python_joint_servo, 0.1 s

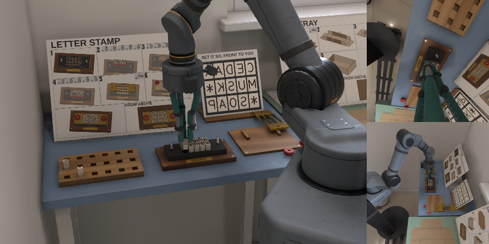R joints 53 -40 28 112 -13 47 -129, 484 -203 80, -1 -1 -100, 97 25 -1, 14. Torso joints 695. Base. Camera -56 813 658, 43 -80 -43, -89 -46 -2
arm.servo_j([0.919, -0.697, 0.481, 1.963, -0.231, 0.822, -2.248])
arm.gripper.move(0.014)
torso.move(0.695)
base.move(0.000, 0.000, 0.000)

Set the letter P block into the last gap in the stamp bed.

arm.servo_j([0.920, -0.700, 0.485, 1.966, -0.228, 0.808, -2.247])
arm.gripper.move(0.000)
